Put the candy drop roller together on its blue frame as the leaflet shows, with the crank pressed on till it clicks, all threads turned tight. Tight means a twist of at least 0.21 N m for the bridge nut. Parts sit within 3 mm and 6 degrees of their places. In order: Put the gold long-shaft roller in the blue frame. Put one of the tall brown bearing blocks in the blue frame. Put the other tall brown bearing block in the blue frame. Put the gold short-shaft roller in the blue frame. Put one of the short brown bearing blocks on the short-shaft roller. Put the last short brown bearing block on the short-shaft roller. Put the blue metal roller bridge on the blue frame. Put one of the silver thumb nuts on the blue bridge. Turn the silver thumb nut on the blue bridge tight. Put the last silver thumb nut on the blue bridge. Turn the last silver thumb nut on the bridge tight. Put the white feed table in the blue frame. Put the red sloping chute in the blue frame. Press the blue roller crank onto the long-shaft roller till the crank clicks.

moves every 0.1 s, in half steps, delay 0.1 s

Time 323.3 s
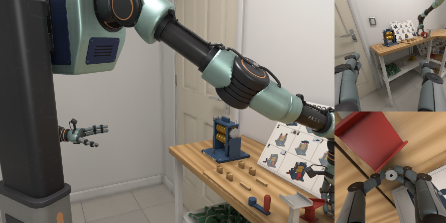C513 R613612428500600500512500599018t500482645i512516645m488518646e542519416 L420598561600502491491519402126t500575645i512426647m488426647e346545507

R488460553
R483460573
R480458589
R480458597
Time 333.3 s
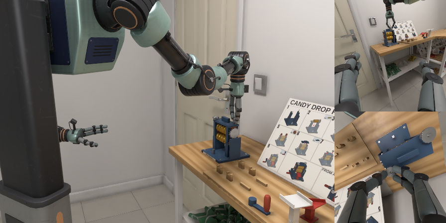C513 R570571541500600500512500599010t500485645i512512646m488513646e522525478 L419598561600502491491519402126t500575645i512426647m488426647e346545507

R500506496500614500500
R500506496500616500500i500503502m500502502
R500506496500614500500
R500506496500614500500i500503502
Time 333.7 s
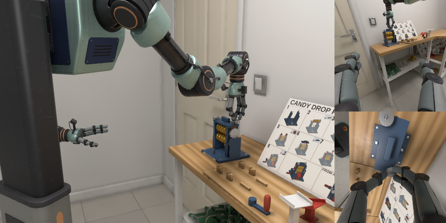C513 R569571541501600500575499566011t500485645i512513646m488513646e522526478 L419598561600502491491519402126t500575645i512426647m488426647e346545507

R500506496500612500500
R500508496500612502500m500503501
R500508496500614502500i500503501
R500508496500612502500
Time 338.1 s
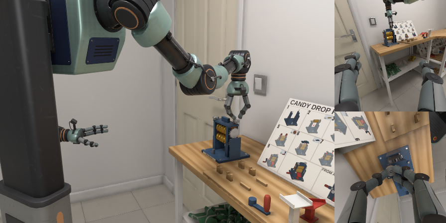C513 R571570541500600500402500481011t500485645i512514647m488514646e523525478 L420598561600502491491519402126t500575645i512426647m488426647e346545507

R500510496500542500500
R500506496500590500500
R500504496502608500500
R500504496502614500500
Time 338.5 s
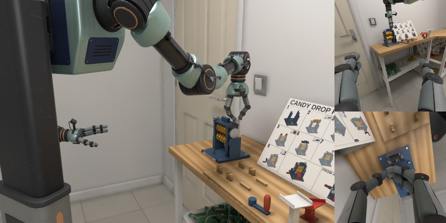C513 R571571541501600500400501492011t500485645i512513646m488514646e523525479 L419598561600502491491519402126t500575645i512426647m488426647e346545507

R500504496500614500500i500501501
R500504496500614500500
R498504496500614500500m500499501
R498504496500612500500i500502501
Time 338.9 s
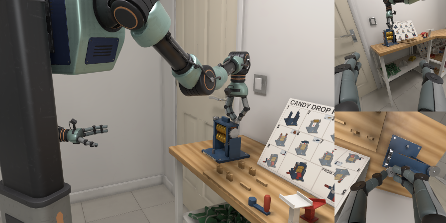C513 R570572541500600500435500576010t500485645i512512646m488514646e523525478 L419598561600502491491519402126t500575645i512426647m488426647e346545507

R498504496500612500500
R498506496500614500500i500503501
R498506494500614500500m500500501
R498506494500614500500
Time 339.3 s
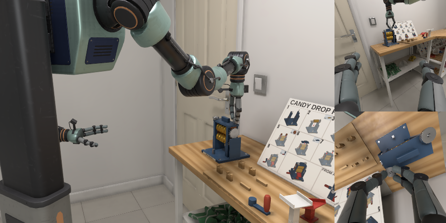C513 R570571541501600500512500599010t500485645i512512646m488513647e522526478 L419598561600502491491519402126t500575645i512426647m488426647e346545507

R498506496500614502500i500503501
R500506496500614502500
R500506496500614502500
R498506496498614500500i500499500m500501500
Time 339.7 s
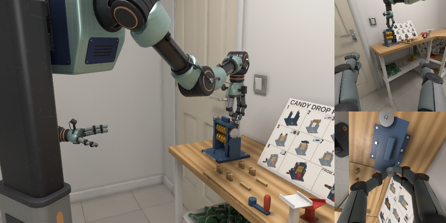C513 R569571541501600501575499566011t500485645i512514647m488513647e522526478 L419598561600502491491519402126t500575645i512426647m488426647e346545507

R498506494498612502500
R498506496500614502500i500498499
R498506496500616500500
R498506496500614500500
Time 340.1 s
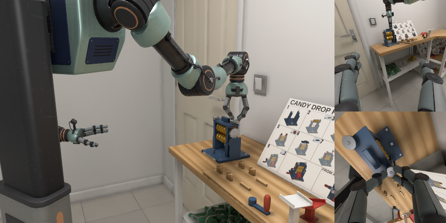C513 R570572542501600500598499479011t500485645i512514647m488513646e522525478 L419598561600502491491519402126t500575645i512426647m488426647e346545507

R498506496502614502500m500501501
R498504496502612502500
R498506498500612502500
R498506498500614502500
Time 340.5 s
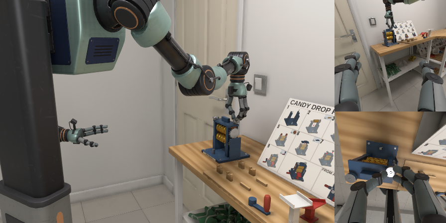C513 R570572542501600500550500413011t500485645i512514647m488513646e522525479 L420598561600502491491519402126t500575645i512426647m488426647e346545507

R498506498500614500500m500502502
R500506498500606500500
R498506498500566500500
R498506498
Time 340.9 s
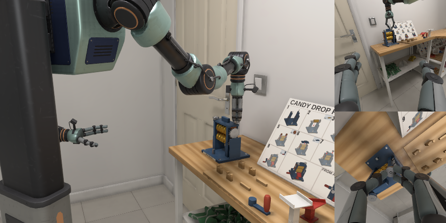C513 R570572542501600500480500402011t500485645i512514647m488513646e522524479 L419598561600502491491519402126t500575645i512426647m488426647e346545507

hold
R498506498502502502500
hold
R498506498500502500500
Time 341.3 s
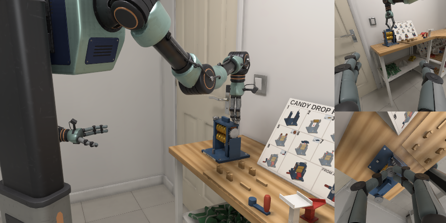C513 R570572542501600500461500408011t500485645i512514646m488513647e523524479 L419598561600502491491519402126t500575645i512426647m488426647e346545507

hold
hold
R498498498
R498490498500494500500
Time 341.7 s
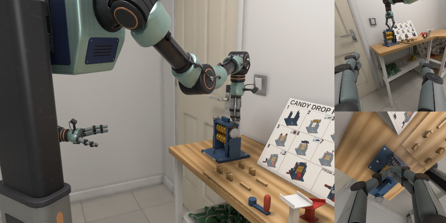C513 R570572542501600500461500408011t500485645i512514646m488513647e523524479 L419598561600502491491519402126t500575645i512426647m488426647e346545507

R496490498500458500500
R496494498500418500500m500499499
R496496496500398500500
R496496496500396500500
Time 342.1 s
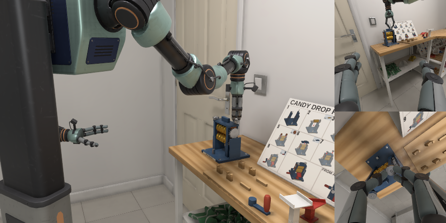C513 R570570542500600499482500402011t500485645i512514646m488515648e522525479 L420598561600502491491519402126t500575645i512426647m488426647e346545507

R498498496500396500500
R498500496500396500500
R498498496500396500500
R498498496500396500500
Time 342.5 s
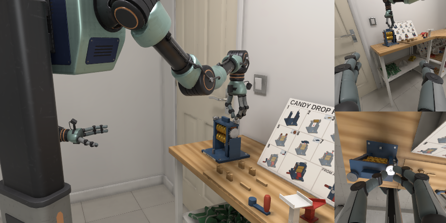C513 R569570542501600500565499424011t500485645i512514646m488513647e522525479 L419598561600502491491519402126t500575645i512426647m488426647e346545507

R498498496500396500500
R498498494498396500500
R500498494498396500500
R500500496500396502500
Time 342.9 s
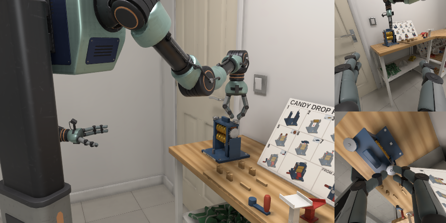C513 R569570541501600500600499493011t500485645i512514646m488513647e522526478 L419598561600502491491519402126t500575645i512426647m488426647e346545507

R500500496500394502500
R500498494500396500500
R500498494500394500500
R502498496500392500500
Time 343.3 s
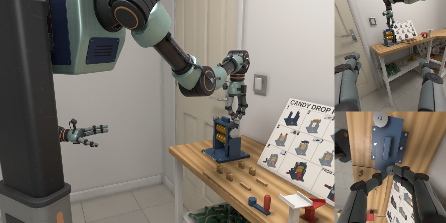C513 R569570541500600500576500565011t500485645i512514646m488513647e522526478 L420598561600502491491519402126t500575645i512426647m488426647e346545507

R502498498500394500500
R502498498500398500500
R502498498500396500500
R502498498500394500500
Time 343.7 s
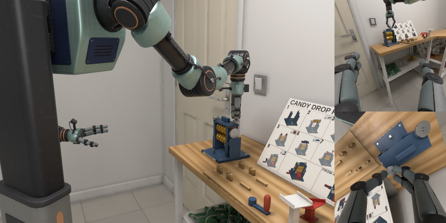C513 R570570540500600500507500600011t500485645i512514646m488513647e522526478 L420598561600502491491519402126t500575645i512426647m488426647e346545507

R502498498500396500500
R502498498500396500500
R500498500500394500500
R500498500500394498500
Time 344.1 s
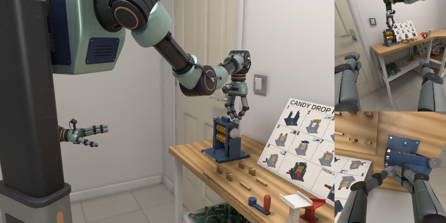C513 R570570540500600500442500581011t500485645i512514646m488513647e523525478 L420598561600502491491519402126t500575645i512426647m488426647e346545507

R500498500500394498500
R500498500500394500500
R498496500500396500500
R498498500500402500500
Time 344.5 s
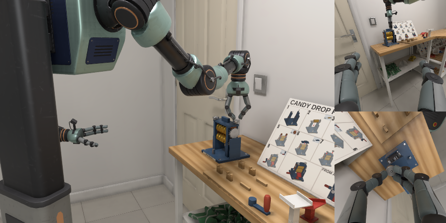C513 R571570541500600500400500506011t500485645i512514646m488513647e523525478 L420598561600502491491519402126t500575645i512426647m488426647e346545507

R498506500498440500500
R500512498500484500500
R500510498500540500500
R500506496500584500500
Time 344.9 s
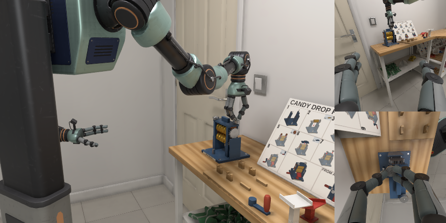C513 R570572541500600500408500462011t500485645i512514646m488513646e523525479 L419598561600502491491519402126t500575645i512426647m488426647e346545507

R500506496500602500500
R502504496500606500500
R502504494500608500500i500501501
R500504494500608498500
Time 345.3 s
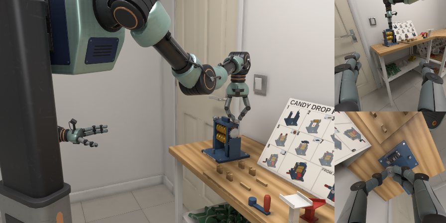C513 R570572541500600500404500528011t500485645i512513646m488513646e523525478 L419598561600502491491519402126t500575645i512426647m488426647e346545507

R500506494500606498500
R500506494500606500500
R500506494500610500500
R500506494500610500500i500502501
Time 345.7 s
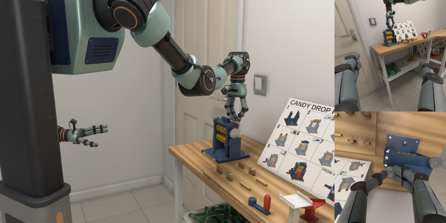C513 R570572541501600500444500583011t500485645i512513646m488514646e522525478 L419598561600502491491519402126t500575645i512426647m488426647e346545507

R500506496500606500500
R498506494500608500500
R498506494500610500500
R498506496500608502500i500503501
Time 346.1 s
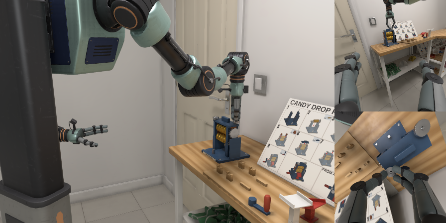C513 R569572541501600501529499596011t500485645i512512646m488514646e522526478 L419598561600502491491519402126t500575645i512426647m488426647e346545507

R500506496500608502500
R500506496498608502500
R498506496498606500500m500499501
R498506496500608500500
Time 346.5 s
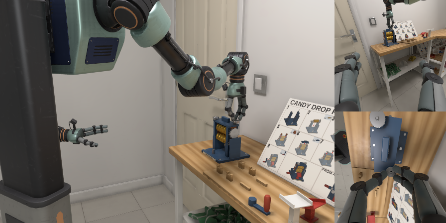C513 R569572541501600500589499546011t500485645i512513646m488514646e522526478 L419598561600502491491519402126t500575645i512426647m488426647e346545507

R498506496500608502500i500503501
R498506496500608502500
R498506496500606502500
R498506496500606502500i500499500
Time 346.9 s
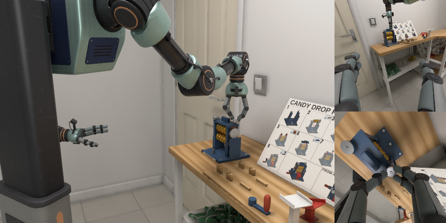C513 R570572542501600500595499469012t500485645i512515647m488513647e522525478 L419598561600502491491519402126t500575645i512426647m488426647e346545507

R498506496500608502500
R498506498500610500500i500498499
R500506498500608500500
R498506498502606502500
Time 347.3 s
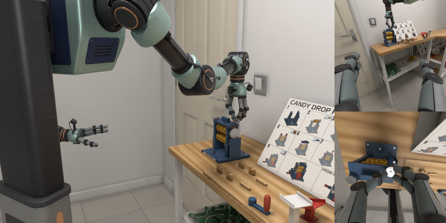C513 R570572542501600500554499416011t500485645i512515647m488513647e522525479 L419598561600502491491519402126t500575645i512426647m488426647e346545507

R500506498502608502500m500501500
R500506498500598500500
R498506498500566500500
hold
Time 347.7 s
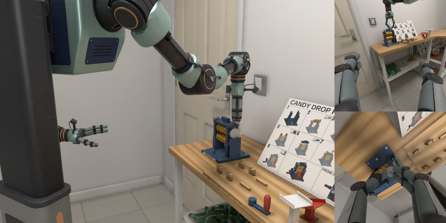C513 R570572541501600499470500405011t500485645i512513646m488513646e523524479 L419598561600502491491519402126t500575645i512426647m488426647e346545507

hold
hold
R498496498
R498490500500494500500m500501501
R498488500500458500500
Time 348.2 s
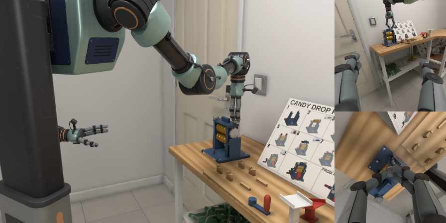C513 R570572542500600500461500408011t500485645i512514646m488513646e522525479 L420598561600502491491519402126t500575645i512426647m488426647e346545507

R496492498500418500500
R496496496500400500500m500499500
R496498496500394500500
R498498496500392500500
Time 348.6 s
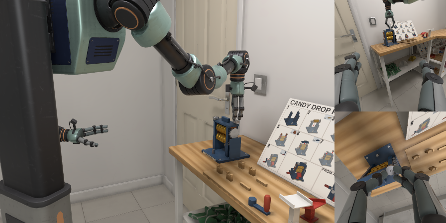C513 R570570542501600499511499401011t500485645i512514646m488514647e522525479 L419598561600502491491519402126t500575645i512426647m488426647e346545507

R498500496500392500500
R498498496500394500500
R498498496500394500500
R498498494500392502500
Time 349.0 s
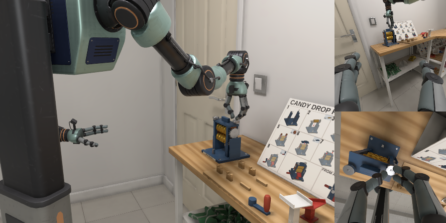C513 R569571542501600500579499438011t500485645i512514646m488513647e522525478 L420598561600502491491519402126t500575645i512426647m488426647e346545507

R498498494498394500500
R500498494500394500500
R500500496500396500500
R500500496500394500500
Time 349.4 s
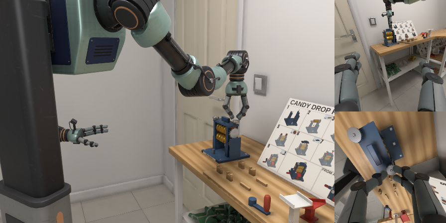C513 R569570541501600500600499504011t500485645i512514646m488513647e522526478 L420598561600502491491519402126t500575645i512426647m488426647e346545507

R500498496498394500500
R500498496498394500500
R500498496500396500500
R502498496500396500500
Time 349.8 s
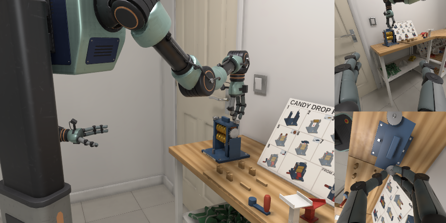C513 R570571541501600499559500581011t500485645i512514646m488513647e522526478 L420598561600502491491519402126t500575645i512426647m488426647e346545507

R502498496500396500500
R502498498500394500500
R502498498498394500500
R502498500498394500500
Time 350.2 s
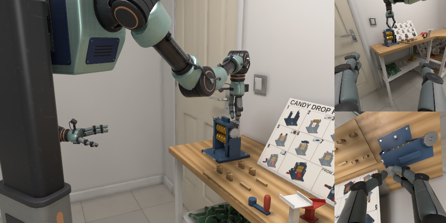C513 R570571540501600500483500599011t500485645i512514646m488513647e522526477 L420598561600502491491519402126t500575645i512426647m488426647e346545507

R500498500500392500500
R500498500500394500500
R502498498500394500500
R500498500500394500500
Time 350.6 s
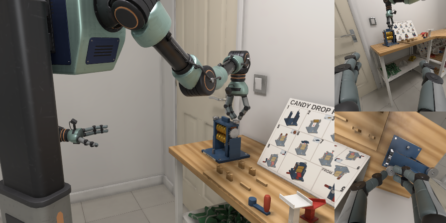C513 R570571541501600500424501565011t500485645i512514646m488513647e523525478 L420598561600502491491519402126t500575645i512426647m488426647e346545507

R500498500500394500500
R500498500500394500500
R500498500500400500500
R498506500500440500500
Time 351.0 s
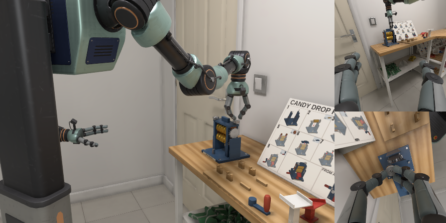C513 R571571541500600500402500480011t500485645i512514646m488513647e523525478 L420598561600502491491519402126t500575645i512426647m488426647e346545507

R498512498500486500500
R500510496500540500500
R500506496500584500500
R500506496500604500500
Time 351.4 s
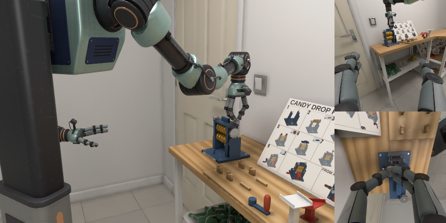C513 R570572541500600500406500467011t500485645i512513646m488513646e523525478 L419598561600502491491519402126t500575645i512426647m488426647e346545507

R502506496500608500500m500501500
R502506496500610500500
R500506494500612500500
R500506494500608500500i500500501
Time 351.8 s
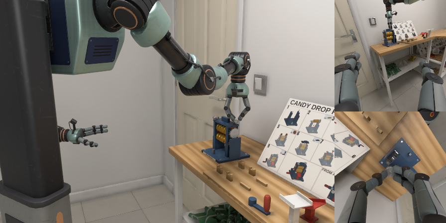C513 R570572541500600500410500543011t500485645i512513646m488513646e523525478 L419598561600502491491519402126t500575645i512426647m488426647e346545507

R500504496500610500500m500500501
R500504496500608500500
R500506496500610500500m500500501
R498506494498608500500i500502501
